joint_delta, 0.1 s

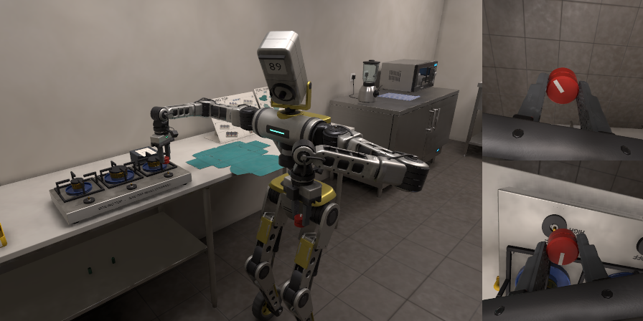R joints 89 89 -82 104 -88 97 -99, 357 -464 154, 0 0 -100, 91 41 0, 35. L joints 81 76 -68 127 96 -102 42, 331 300 171, 0 0 -100, 16 99 0, 35. Torso joints 433. Base. Camera 1011 831 702, -60 -70 -37, -75 66 -3

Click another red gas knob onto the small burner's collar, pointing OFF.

R496500498492499495496465 L500500500500500500500490 B500500500
